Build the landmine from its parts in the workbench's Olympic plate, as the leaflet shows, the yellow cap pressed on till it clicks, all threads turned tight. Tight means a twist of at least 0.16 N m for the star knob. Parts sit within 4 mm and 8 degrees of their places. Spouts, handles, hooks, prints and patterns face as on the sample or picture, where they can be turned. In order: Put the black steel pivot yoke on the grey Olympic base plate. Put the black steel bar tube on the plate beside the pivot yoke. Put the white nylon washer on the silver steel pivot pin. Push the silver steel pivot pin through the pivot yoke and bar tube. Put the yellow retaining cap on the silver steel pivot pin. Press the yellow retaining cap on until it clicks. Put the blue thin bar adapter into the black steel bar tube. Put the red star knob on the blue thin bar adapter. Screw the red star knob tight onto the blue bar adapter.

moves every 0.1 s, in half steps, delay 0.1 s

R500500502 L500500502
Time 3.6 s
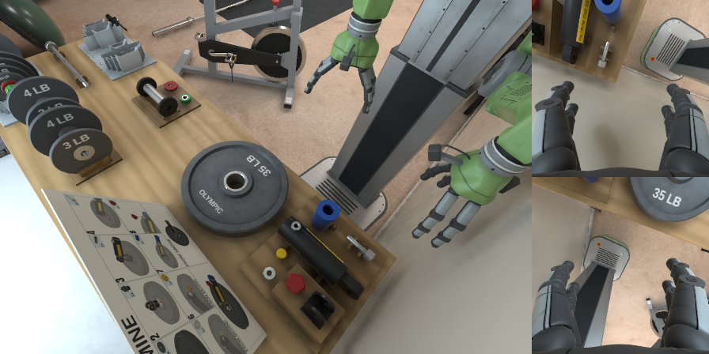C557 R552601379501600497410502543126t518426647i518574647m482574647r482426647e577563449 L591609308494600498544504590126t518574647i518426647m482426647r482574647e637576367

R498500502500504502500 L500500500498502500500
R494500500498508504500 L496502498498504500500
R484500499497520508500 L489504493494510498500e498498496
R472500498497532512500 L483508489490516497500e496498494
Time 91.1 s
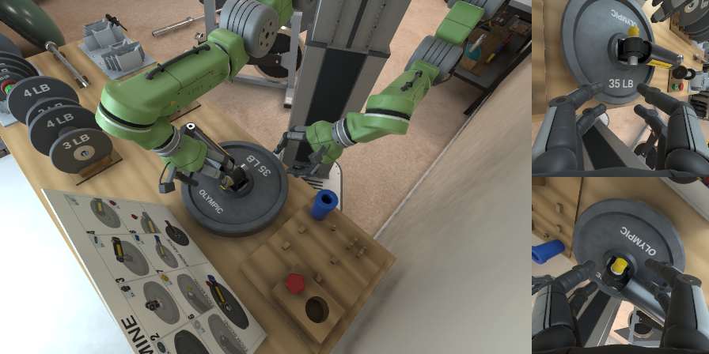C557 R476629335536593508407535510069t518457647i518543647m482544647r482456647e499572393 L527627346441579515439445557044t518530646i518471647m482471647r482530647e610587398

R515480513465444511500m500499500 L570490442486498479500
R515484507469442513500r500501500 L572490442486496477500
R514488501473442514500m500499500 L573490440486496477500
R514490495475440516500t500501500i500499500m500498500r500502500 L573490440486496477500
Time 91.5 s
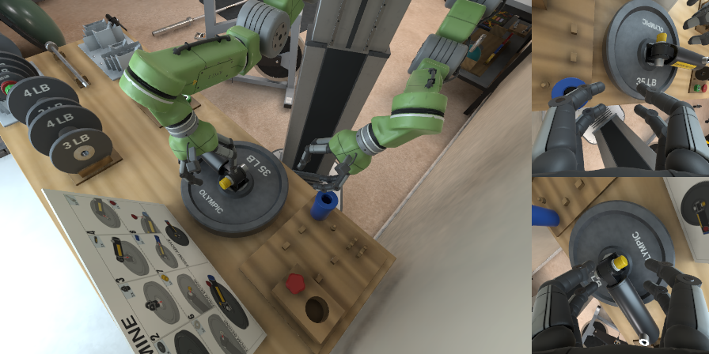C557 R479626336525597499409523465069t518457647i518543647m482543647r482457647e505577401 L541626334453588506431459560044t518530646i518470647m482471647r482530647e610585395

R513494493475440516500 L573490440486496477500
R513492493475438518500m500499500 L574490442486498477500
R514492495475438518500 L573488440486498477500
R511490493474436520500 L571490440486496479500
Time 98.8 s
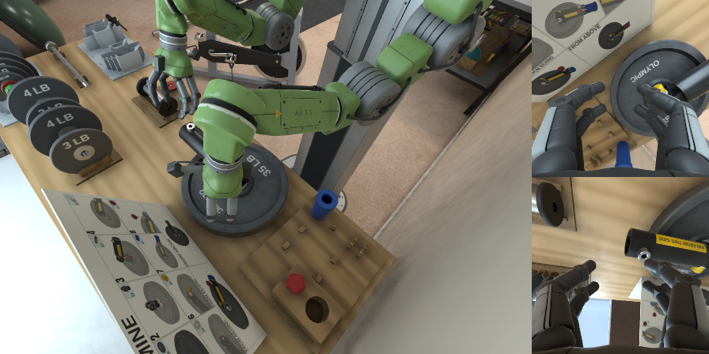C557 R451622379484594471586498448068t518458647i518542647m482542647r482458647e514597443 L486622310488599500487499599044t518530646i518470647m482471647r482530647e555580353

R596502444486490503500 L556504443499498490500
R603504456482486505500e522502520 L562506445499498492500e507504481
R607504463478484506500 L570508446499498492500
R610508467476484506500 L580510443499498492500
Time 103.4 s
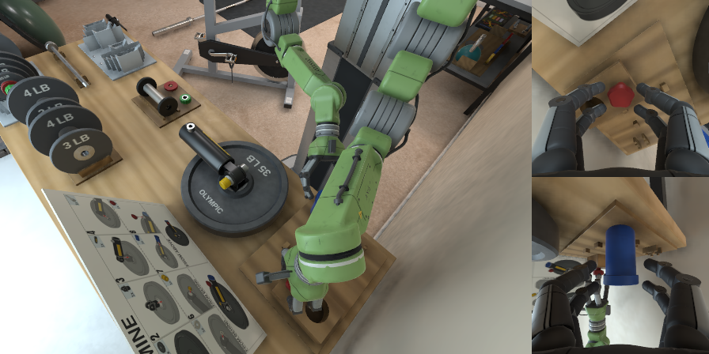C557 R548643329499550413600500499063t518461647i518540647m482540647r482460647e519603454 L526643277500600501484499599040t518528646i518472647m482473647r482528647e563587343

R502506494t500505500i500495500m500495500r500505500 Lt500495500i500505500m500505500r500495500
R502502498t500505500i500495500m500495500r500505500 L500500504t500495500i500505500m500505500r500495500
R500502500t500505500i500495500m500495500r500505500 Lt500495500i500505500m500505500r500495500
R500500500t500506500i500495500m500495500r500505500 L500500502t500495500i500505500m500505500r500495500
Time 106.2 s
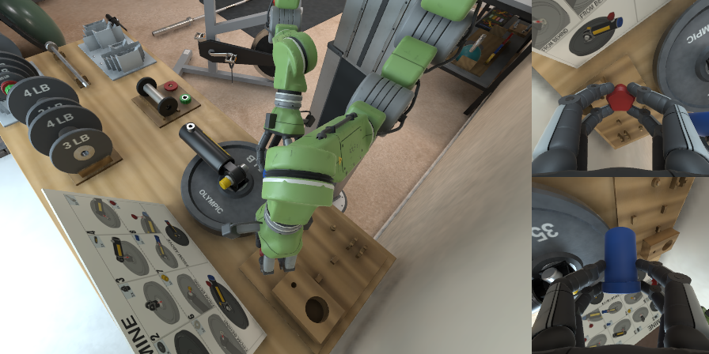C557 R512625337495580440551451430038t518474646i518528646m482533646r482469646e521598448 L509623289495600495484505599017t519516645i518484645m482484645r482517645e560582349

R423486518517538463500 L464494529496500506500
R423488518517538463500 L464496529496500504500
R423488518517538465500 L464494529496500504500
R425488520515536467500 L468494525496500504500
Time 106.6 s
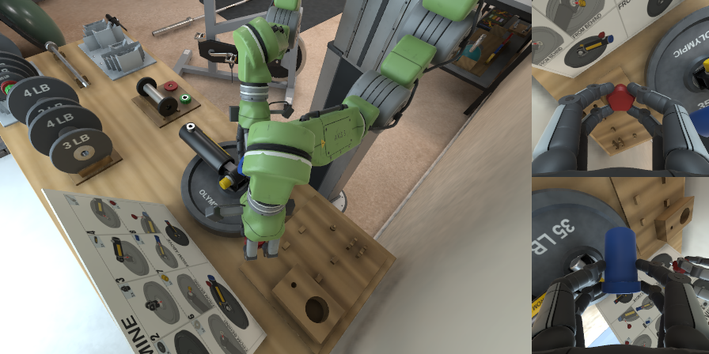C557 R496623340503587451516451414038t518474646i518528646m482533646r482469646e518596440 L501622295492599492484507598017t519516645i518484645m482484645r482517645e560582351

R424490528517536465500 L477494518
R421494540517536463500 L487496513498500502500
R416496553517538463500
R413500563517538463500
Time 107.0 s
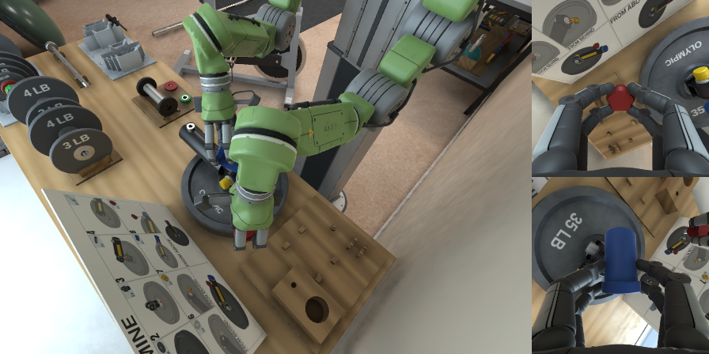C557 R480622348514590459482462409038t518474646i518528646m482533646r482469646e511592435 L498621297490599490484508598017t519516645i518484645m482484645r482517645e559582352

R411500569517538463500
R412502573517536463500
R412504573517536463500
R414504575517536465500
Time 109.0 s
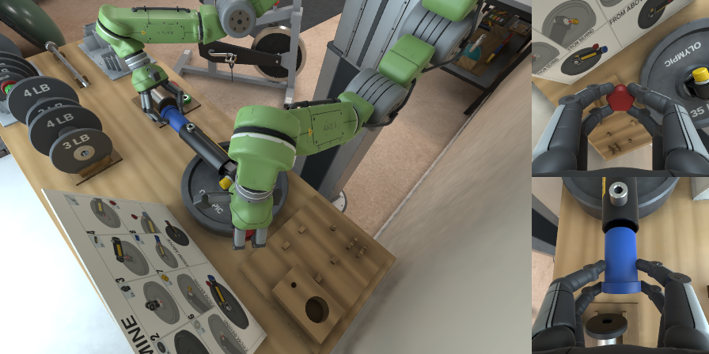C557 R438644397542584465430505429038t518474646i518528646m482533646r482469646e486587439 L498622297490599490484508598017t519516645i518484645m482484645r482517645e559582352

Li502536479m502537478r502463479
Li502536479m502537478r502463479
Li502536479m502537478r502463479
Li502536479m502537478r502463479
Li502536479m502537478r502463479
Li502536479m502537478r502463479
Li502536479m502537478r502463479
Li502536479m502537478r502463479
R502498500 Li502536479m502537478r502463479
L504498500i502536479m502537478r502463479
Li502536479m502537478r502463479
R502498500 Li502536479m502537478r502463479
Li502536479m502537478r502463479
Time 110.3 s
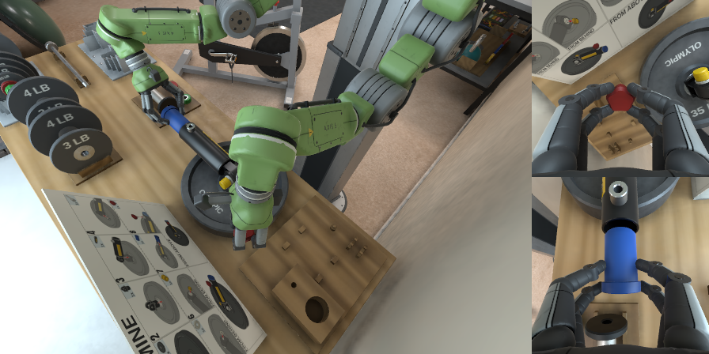C557 R438644396541584465430505429038t518474646i518528646m482533646r482469646e486587439 L498622297490599490484508598017t519516645i518484645m482484645r482517645e559582352

Li502536479m502537478r502463479
Li502536479m502537478r502463479
R504496500500500502500 Li502536479m502537478r502463479
R504496498 Li502536479m502537478r502463479
R506496496500498502500 Li502536479m502537478r502463479
R507496493500498502500 Li502536479m502537478r502463479
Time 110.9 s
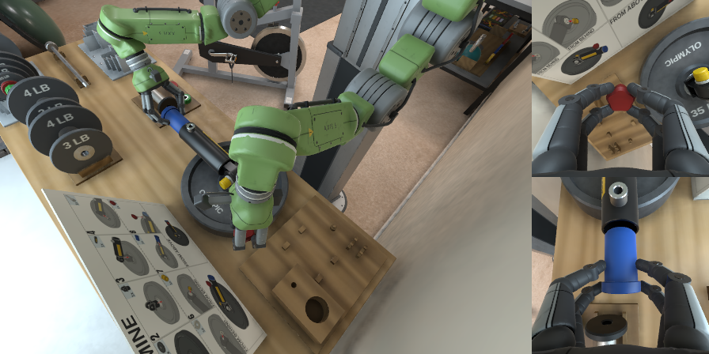C557 R438644396541585466430505429038t518474646i518528646m482533646r482469646e487588439 L498622297490599490484508598017t519516645i518484645m482484645r482517645e559582352

R509498493 Li502536479m502537478r502463479
R509498493 Li502536479m502537478r502463479
R509498493 Li502536479m502537478r502463479
R509498493 Li502536479m502537478r502463479
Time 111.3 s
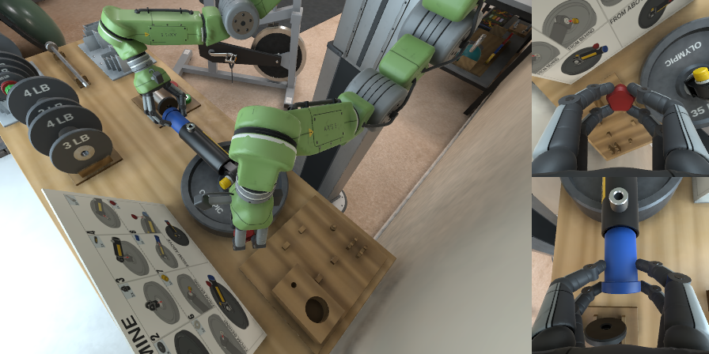C557 R440644394540585466430505428038t518474646i518528646m482533646r482469646e488588439 L498622297490599490484508598017t519516645i518484645m482484645r482517645e559582352

R511498493 Li502536479m502537478r502463479
R511498493 Li502536479m502537478r502463479
R509498493 Li502536479m502537478r502463479
R509498493 Li502536479m502537478r502463479
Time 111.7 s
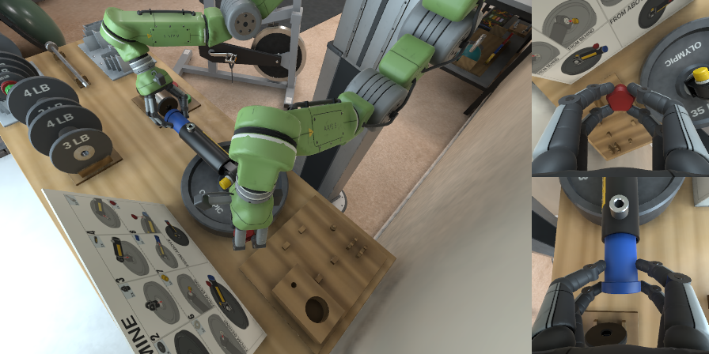C557 R442644393540585466430505428038t518474646i518528646m482533646r482469646e490588439 L498622297490599490484508598017t519516645i518484645m482484645r482517645e559582352

R509498493 Li502536479m502537478r502463479
R509498493 Li502536479m502537478r502463479
R511498493 Li502536479m502537478r502463479
R511498491 Li502536479m502537478r502463479
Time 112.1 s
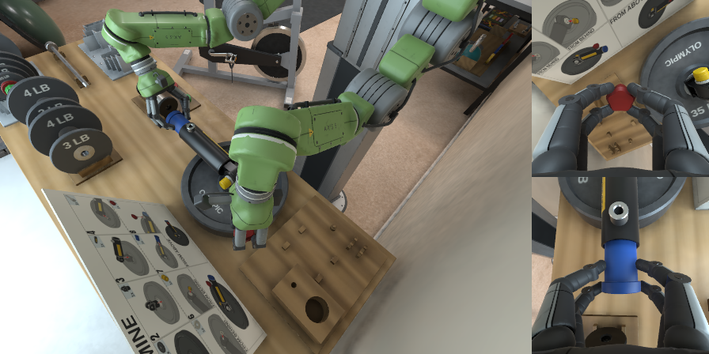C557 R443644391540585466430505428038t518474646i518528646m482533646r482469646e491589438 L498622297490599490484508598017t519516645i518484645m482484645r482517645e559582352

R511498491 Li502536479m502537478r502463479
R509498493 Li502536479m502537478r502463479
R509498493 Li502536479m502537478r502463479
R507498493 Li503536479m503537478r503463479
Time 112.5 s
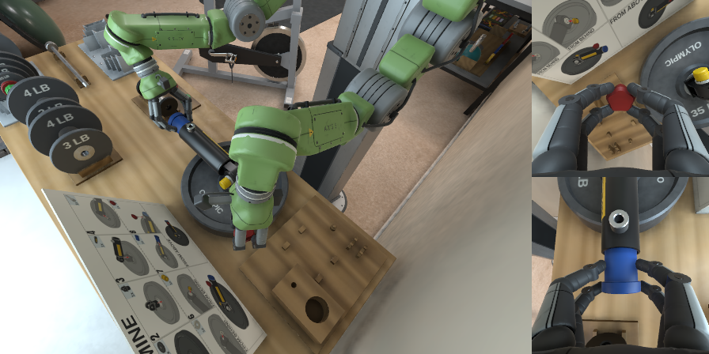C557 R445644389540585466430505428038t518474646i518528646m482533646r482469646e492589438 L498622297490599490484508598017t519516645i518484645m482484645r482517645e559582352

R508500495 Li503536479m503537478r503463479
R506500498 Li503536479m503537478r503463479
Li503536479m503537478r503463479
Li503536479m503537478r503463479
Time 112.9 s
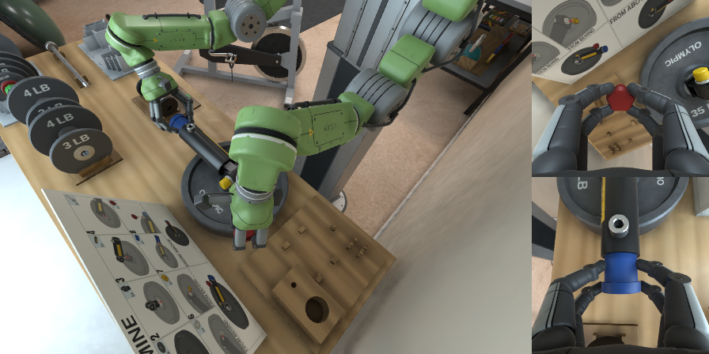C557 R446644388540585466430505428038t518474646i518528646m482533646r482469646e492589438 L498622297490599490484508598017t519516645i518484645m482484645r482517645e559582352

Li503536479m503537478r503463479
Li503536479m503537478r503463479
Rt500515495i500477492m500477493r500522494 Li503536479m503537478r503463479
Rt500501500i500499500m500499500r500501500 Li503536479m503537478r503463479
R500498502t500499500i500501500m500501500r500499500 Li503536479m503537478r503463479
Rt500499500i500501500m500501500r500499500 Li503536479m503537478r503463479
Rt500499500i500501500m500501500r500499500 Li503536479m503537478r503463479
R502500502t500498500i500502500m500502500r500498500 Li503536479m503537478r503463479
Rt500489500i500509500m500508500r500492500 Li503536479m503537478r503463479
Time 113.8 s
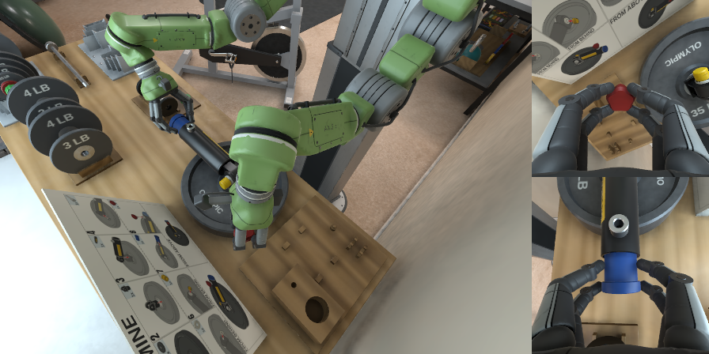C557 R446644388540585466430505428044t518471647i518531647m482536647r482466647e492589438 L498622297490599490484508598017t519516645i518484645m482484645r482517645e559582352

Rt500484500i500514500m500513500r500487500 Li503536479m503537478r503463479
R496498506t500486500i500513500 Li503536479m503537478r503463479
R487498517m500505500r500495500 Li503536479m503537478r503463479
R474498526m500499500 Li503536479m503537478r503463479
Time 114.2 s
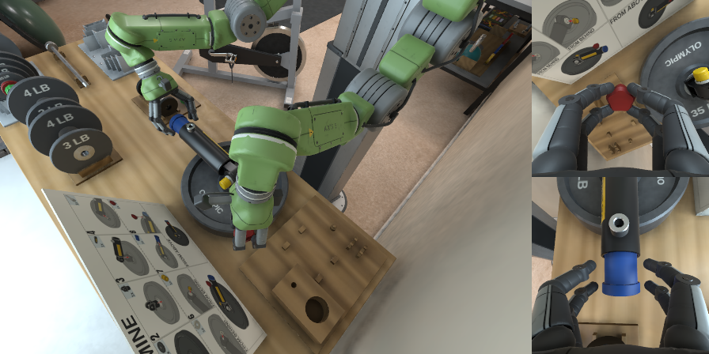C557 R445644389540585466430505428073t518455647i518544647m482548647r482454647e492589438 L498622297490599490484508598017t519516645i518484645m482484645r482517645e559582352

R467498535 Li503536479m503537478r503463479
R465498537 Li503536479m503537478r503463479
R469500535 Li503536479m503537478r503463479
R478498528 Li503536479m503537478r503463479
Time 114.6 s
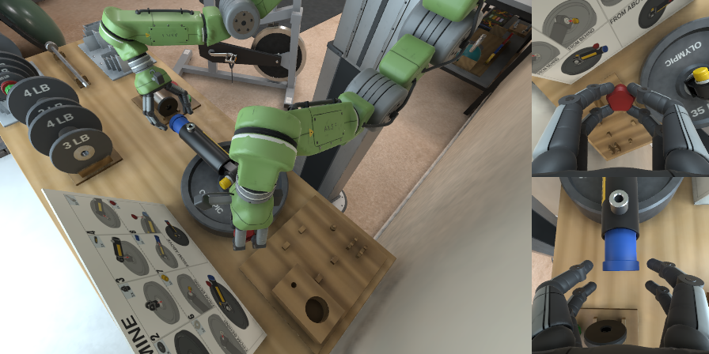C557 R438644396541585466430505428076t518454647i518546647m482546647r482454647e486587439 L498622297490599490484508598017t519516645i518484645m482484645r482517645e559582352

R490496523 Lt498476488i503536479m503537478r503463479
R506494524 Li503536479m503537478r503463479
R524492530 L502498502i503536479m503537478r503463479
R533492531 L497498512i503536479m503537478r503463479
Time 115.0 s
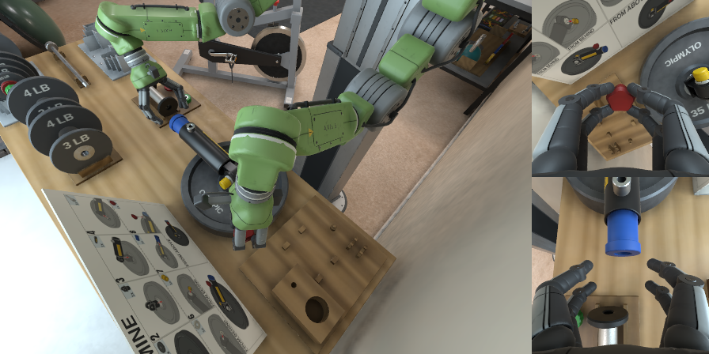C557 R437643401540585466430505428076t518454647i518546647m482546647r482454647e488587441 L498622297490599490484508598017t519516645i518484645m482484645r482517645e559582352

R535492531 L490496529i503536479m503537478r503463479
R530494522502500500500 L484496549502498498500i503536479m503537478r503463479
R523496508 L475496566i503536479m503537478r503463479
R518496495 L470494579504498496500i503536479m503537478r503463479
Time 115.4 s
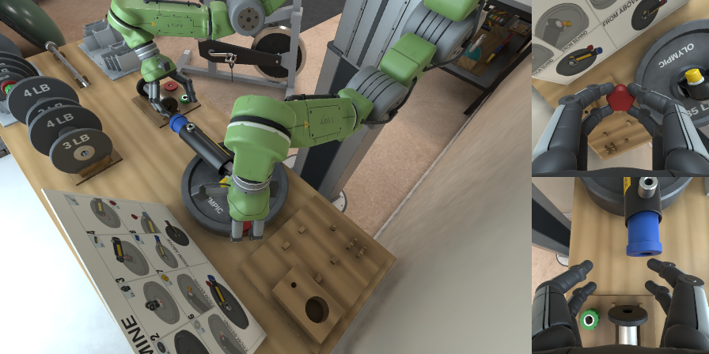C557 R443642406540585467430505429076t518454647i518546647m482546647r482454647e494588443 L495621304491599491483508598017t519516645i518484645m482484645r482517645e559581355

R517496487 L467494585504498496500i503536479m503537478r503463479
R521498482 L465492587506496498500i503536479m503537478r503463479
R522498480 L465492591506496498500i503536479m503537478r503463479
R522498480 L467492589504496498500i503536479m503537478r503463479e483488515
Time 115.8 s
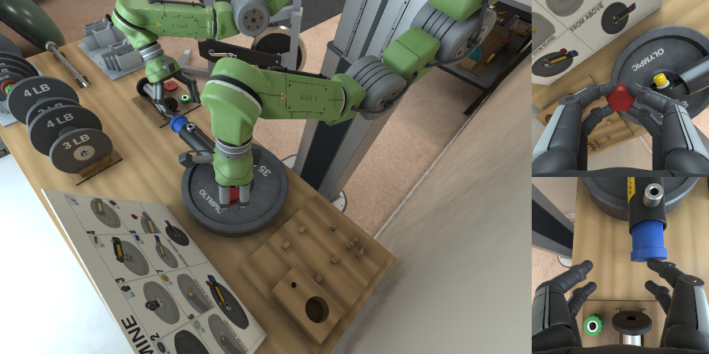C557 R446642403540585467430505429076t518454647i518546647m482546647r482454647e497588443 L488620321494600493481506598017t519516645i518484645m482484645r482517645e558578359

R523498482 L469494585504498498500i503536479m503537478r503463479e481492514
R521498484 L467494583504498498500i503536479m503537478r503463478e477492512
R517496485 L467492585506496496500i503536479m503537478r503463478
R515498487 L465494589i503536479m503537478r503463479
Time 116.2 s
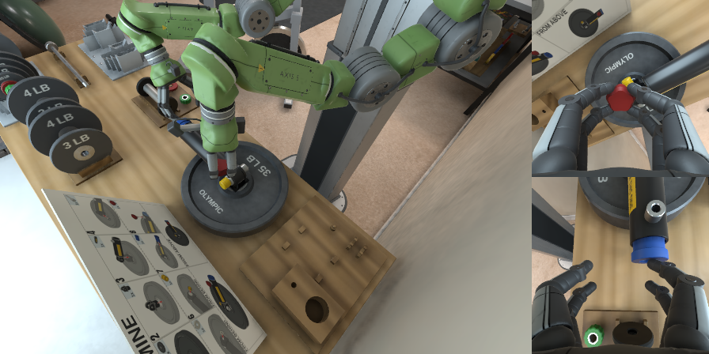C557 R450641400540585467430505429076t518454647i518546647m482546647r482454647e500588443 L481619339497600495479504598017t519516645i518484645m482484645r482517645e554576362

R513498491 L465492589506498498500i503536479m503537478r503463479
R509498493e504502500 L467492587506496498500i503536479m503537478r503463479e471470516
R508498495 L469492585504496498500i503536479m503537478r503463478
R502498498 L468494581504498498500i503536479m503537478r503463478
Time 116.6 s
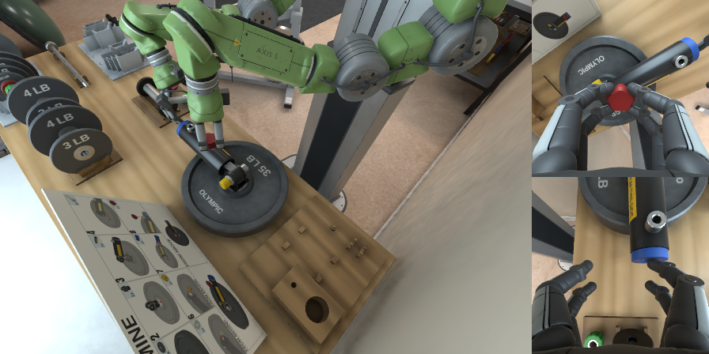C557 R452641398540585467430505429076t518454647i518546647m482546647r482454647e501588443 L473618357500600498476502597017t519516645i518484645m482484645r482517645e548571366

R498498504 L468496581504498498500i503536479m503537478r503463479
R489496511498500502500 L470500571504498498500i503536479m503537478r503463479
R482496520496500502500 L472508556i503536479m503537478r503463478
R474494526493500507500 L477512538502498500500i503536479m503537478r503463478
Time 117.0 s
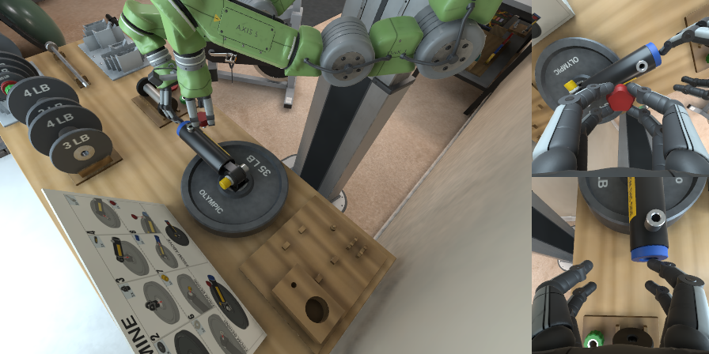C557 R451641399540585466430504429076t518454647i518546647m482546647r482454647e500588443 L467618373502600499475501597017t519516645i518484645m482484645r482517645e541567370

R466490531489500511500 L480516528i503536479m503537478r503463479
R466486529489500513500 L485514519i503536479m503537478r503463479
R474488522491500513500 L489512513i503536479m503537478r503463479
R487492513493500509500 L494506506i503536479m503537478r503463478
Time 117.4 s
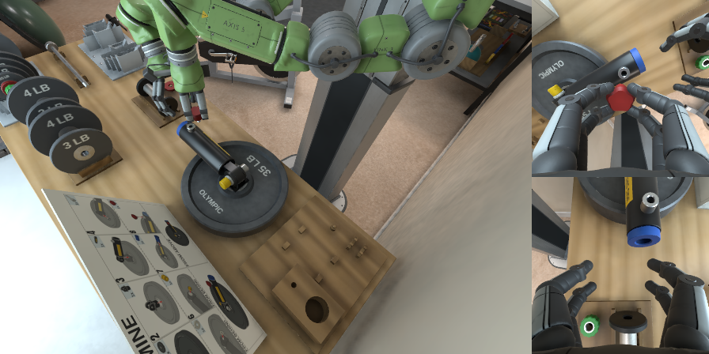C557 R444639405534585460430494429076t518454647i518546647m482546647r482454647e498589445 L462621378503600500474501597017t519516645i518484645m482484645r482517645e537568371

Li504536479m503537478r503463478
Li504536479m503537478r503463479
Li504536479m503537478r504463479
Li504536479m504537478r504463479
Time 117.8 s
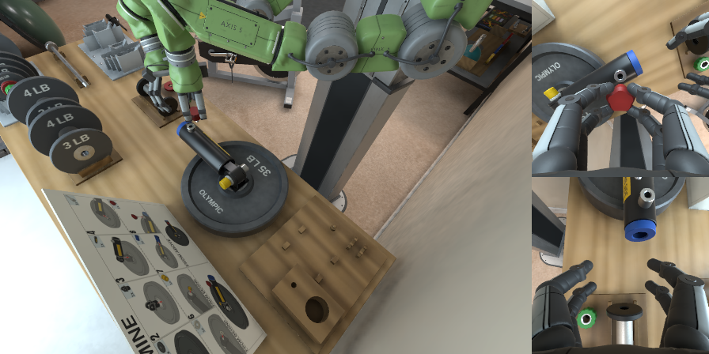C557 R442639406532585458430491429076t518454647i518546647m482546647r482454647e499589445 L462622379502600500475501597017t519516645i518484645m482484645r482517645e537568372

R502498500 Li504536479m504537478r504463479
Li504536479m504537478r504463479
Li504536479m504537478r504463479
Li504536479m504537478r504463479
Li504536479m504537478r504463479
Li504536479m504537478r504463479
R504498498 Li504536479m504537478r504463479
Li504536479m504537478r504463479
Li504536479m504537477r504463478
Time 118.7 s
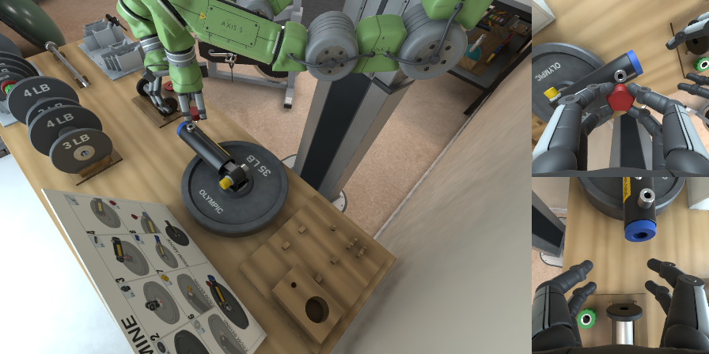C557 R442639406532585458430491429076t518454647i518546647m482546647r482454647e499589445 L462622379502600500475501597017t519516645i518484645m482484645r482517645e537568371

Li504536479m504537477r504463478
Li504536479m504537478r504463479
Li504536479m504537478r504463479
L500500498i504536479m504537477r504463478
L496500496i504536479m504537477r504463478
L492500495i504536479m504537477r504463478
L490500495i504536479m504537478r504463479
L492502497i504536479m504537478r504463479
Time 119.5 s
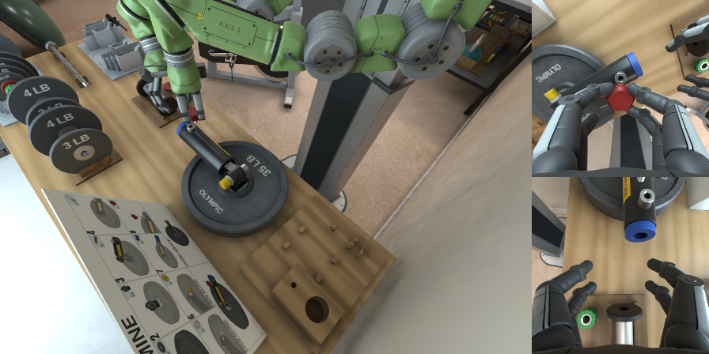C557 R442639406532585458430491429076t518454647i518546647m482546647r482454647e499589445 L460622378502600500475501597017t519516645i518484645m482484645r482517645e535567371

L492502497i504536479m504537477r504463478
L492502497i504536479m504537477r504463478
L494500496502502502500i504536479m504537477r504463478
L496502496i504536479m504537477r504463478
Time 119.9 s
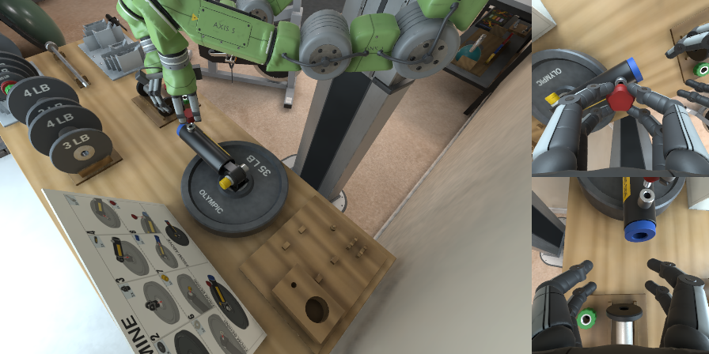C557 R442639406532585458430491429076t518454647i518546647m482546647r482454647e499589445 L457623377502600500475500597017t519516645i518484645m482484645r482517645e533567371

L500504498i504536479m504537477r504463478
L502506500i504536479m504537477r504463478
L502506500i504536479m504537477r504463478
L502508500i504536479m504537477r504463478
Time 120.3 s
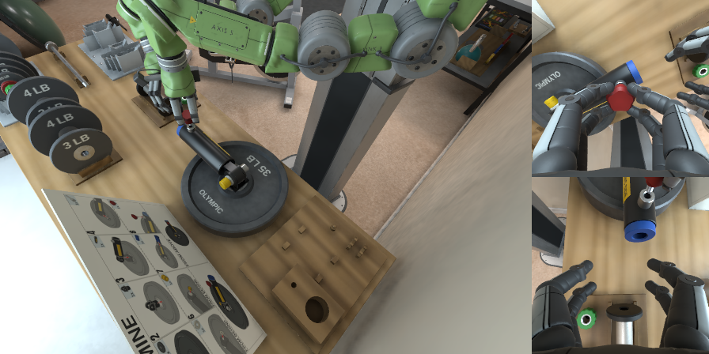C557 R442639406532585458430491429076t518454647i518546647m482546647r482454647e499589445 L457624377502600501475499597017t519516645i518484645m482484645r482517645e533568371

L502508500i504536479m504537477r504463478
L504508500i504536479m504537477r504463478
L504508500i504536479m504537477r504463478
L504508498i504536479m504537477r504463478
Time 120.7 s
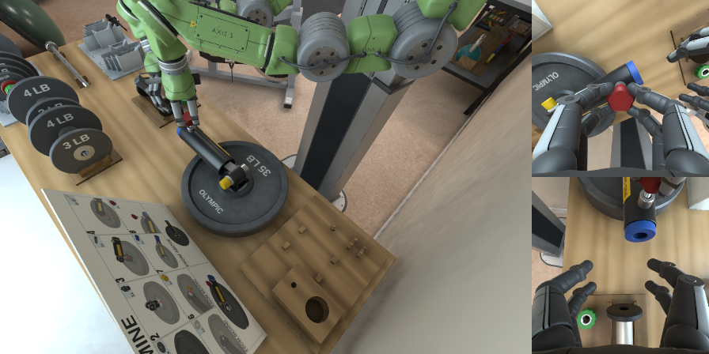C557 R442639406532585458430491429076t518454647i518546647m482546647r482454647e499589445 L457626377502600501475499597017t519516645i518484645m482484645r482517645e533569371

L502506500i504536479m504537477r504463478
L504504500i504536479m504537477r504463478
Li504536479m504537478r504463479
Li504536479m504537477r504463478
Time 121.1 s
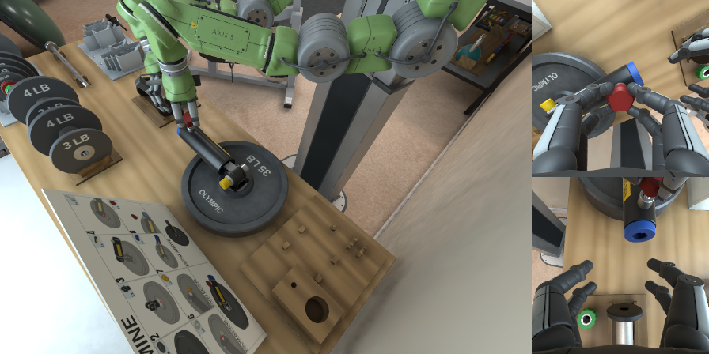C557 R442639406532585458430491429076t518454647i518546647m482546647r482454647e499589445 L457626377501600501475500597017t519516645i518484645m482484645r482517645e533569371

Li504536479m504537477r504463478
L504504500500504500500i504536479m504537477r504463478
L504504500500524500500i504536479m504537478r504463479
L504504500502548500500i504536479m504537478r504463479
L504504500502578500500i504536479m504537477r504463478
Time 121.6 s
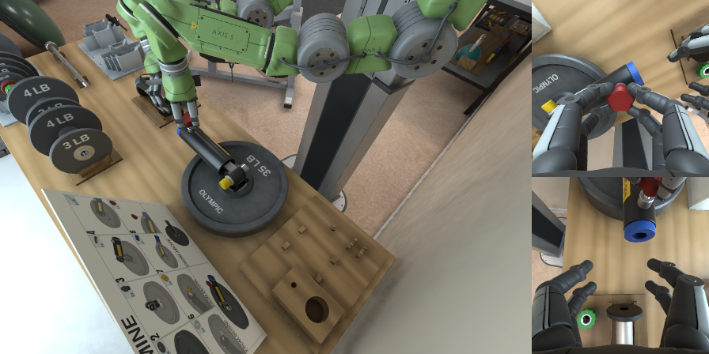C557 R442639406532585458430491429076t518454647i518546647m482546647r482454647e499589445 L457626377501600501485500599017t519516645i518484645m482484645r482517645e533569371

L504504500502600500500i504536479m504537477r504463478
L504504500502612500500i504536479m504537477r504463478
L504504500502612500500i504536479m504537477r504463478
L504504500502614500500i504536479m504537477r504463478e496518500
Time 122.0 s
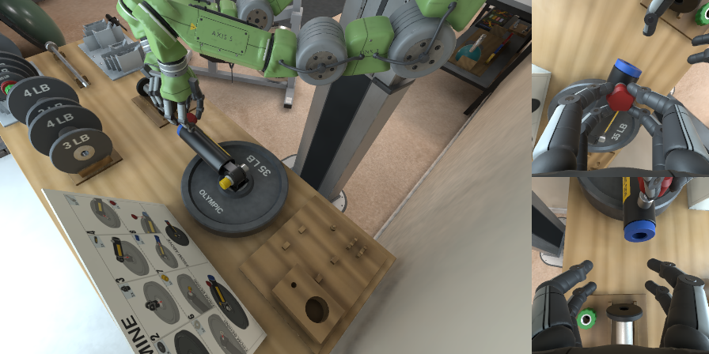C557 R442639406532585458430491429076t518454647i518546647m482546647r482454647e499589445 L457626377502600501551499586017t519516645i518484645m482484645r482517645e532571371

L504504500504614500500i504536479m504537477r504463478
L506504500504614500500i504536479m504537477r504463478
L506504500502612500500i504536479m504537477r504463478
Re498498500 L506504500502614500500i504536479m504537477r504463478e494520500
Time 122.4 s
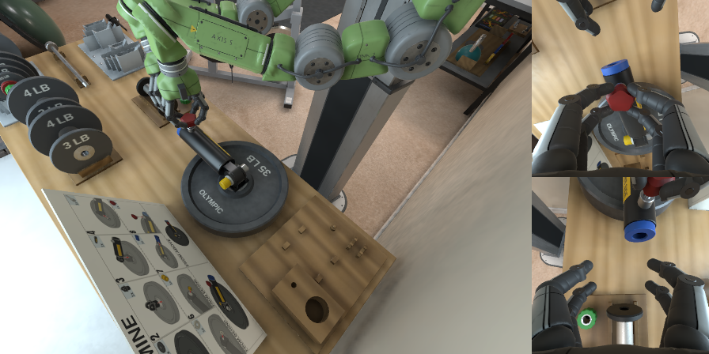C557 R442639406532585458430491429076t518454647i518546647m482546647r482454647e499589445 L457627377501600501597498525017t519516645i518484645m482484645r482517645e532574371

L506502500502614498500i504536479m504537477r504463478
L506502500502614498500i504536479m504537477r504463478
L504502498502612500500i504536479m504537477r504463478
L506502498502612500500i504536479m504537477r504463478
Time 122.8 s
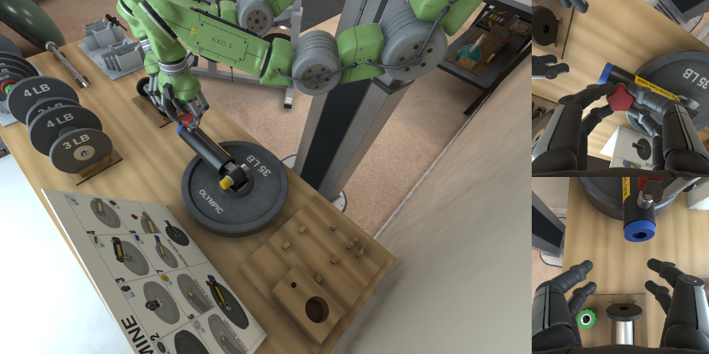C557 R442639406532585458430491429076t518454647i518546647m482546647r482454647e499589445 L457627377502600501586499448017t519516645i518484645m482484645r482517645e532578371

L506502498502612498500i504536479m504537477r504463478
L504502500500614498500i504536479m504537477r504463478
L504502498500614500500i504536479m504537478r504463479
L506502498502612500500i504536479m504537478r504463478
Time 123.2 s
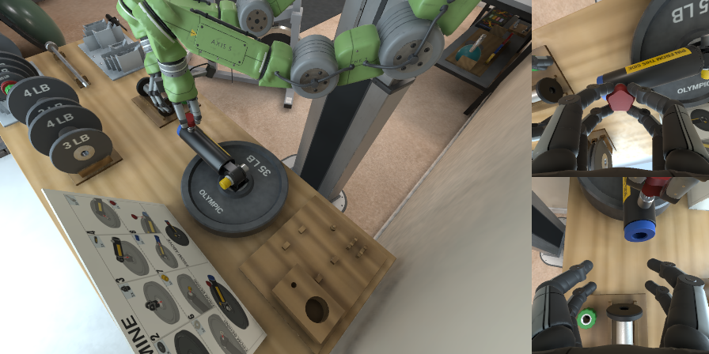C557 R442639406532585458430491429076t518454647i518546647m482546647r482454647e499589445 L457627377502600500524500403017t519517645i518484645m482484645r482517645e531580371

L504502498502612498500i504536479m504537478r504463478
L504502498500612498500i504536479m504537477r504463478
L504502498500614500500i504536479m504537478r504463478
L504502498500614500500i504536479m504537478r504463478
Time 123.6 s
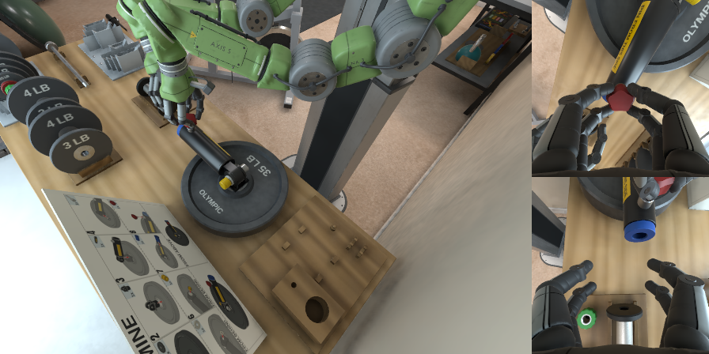C557 R442639406532585458430491429076t518454647i518546647m482546647r482454647e499589445 L457627377502600501448501414017t519516645i518484645m482484645r482517645e531582371

L504502498502612500500i504536479m504537478r504463478
L504502498502612500500i504536479m504537478r504463478
L504502498500612500500i504536479m504537478r504463478
L504502498500612500500i505536479m504537478r504463479
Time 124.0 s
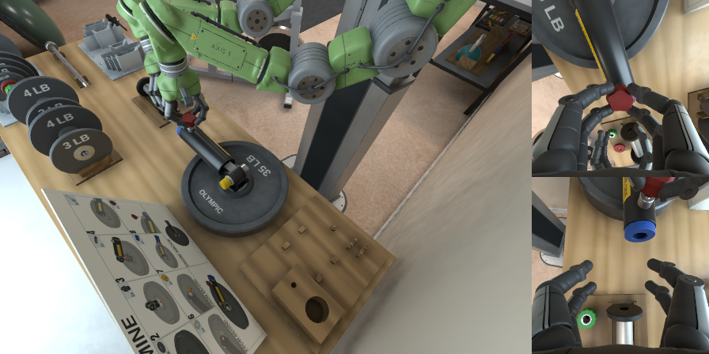C557 R442639406532585458430491429076t518454647i518546647m482546647r482454647e499589445 L457627377502600501403502477017t519516645i518484645m482484645r482517645e530584371

L504502500500606500500i505536479m504537478r504463479
L504502498500588500500i505536479m504537478r504463479
L504502500500564500500i505536479m504537478r504463479
L504502498500534500500i505536479m504537478r505463479
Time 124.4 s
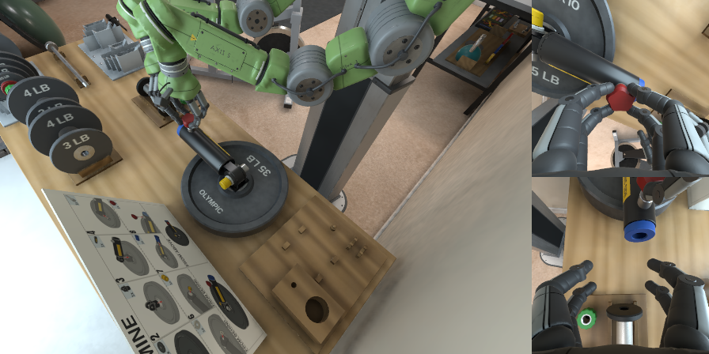C557 R442639406532585458430491429076t518454647i518546647m482546647r482454647e499589445 L457627377502600501410501543017t519516645i518484645m482484645r482517645e530585371

L504502498500512500500i505536479m505537478r505463479
Li505536479m505537477r505463478
Li505536479m505537477r505463478
L502498500500500500500i505536479m505537478r505463478
Li505536479m505537478r505463479
Li505536479m505537477r505463478
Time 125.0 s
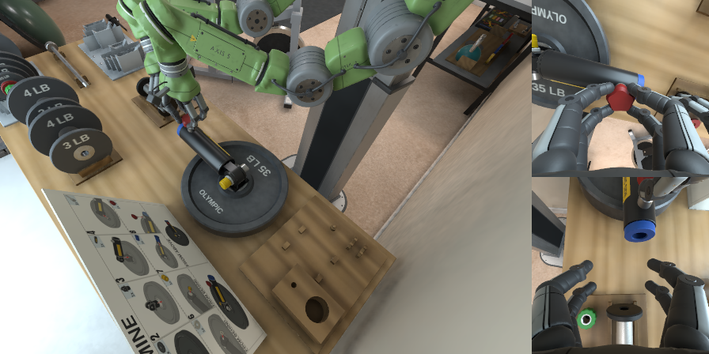C557 R442639406532585458430491429076t518454647i518546647m482546647r482454647e499589445 L457627377502600501415501552017t519516645i518484645m482484645r482517645e530585371

Li505536479m505537477r505463478
Lt499481491i503530484m503531483r503469484
L504500500500502500500t499492497i502512495m502513495r502487495
L504502502500504500500t500501500i500500501m500500501r500500501
L504502502498500500500t500501500i500499500m500499500r500501500
L504502502498492500500t500502500i500499500m500499500r500501500
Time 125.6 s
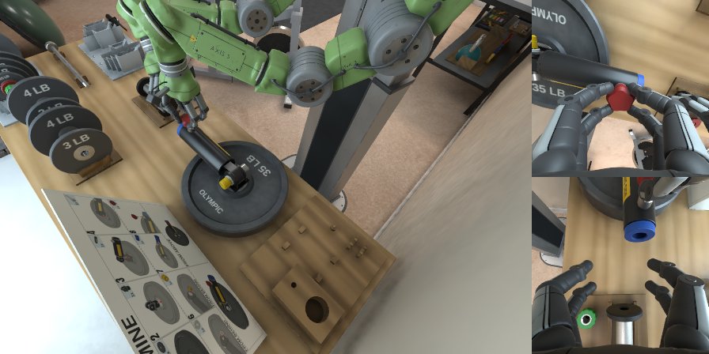C557 R442639406532585458430491429076t518454647i518546647m482546647r482454647e499589445 L457627377502600501415501553020t519518645i518482646m482482646r482518646e530585371

L504504502500474500500i500499499m500499499r500502499
L504502502500456500500t499505500i500494500m500495500r500505500
L504502500498428500500t499509501i500491501m500492500r500509501
L504502500498402500500t499509501i500490501m500491500r500509501
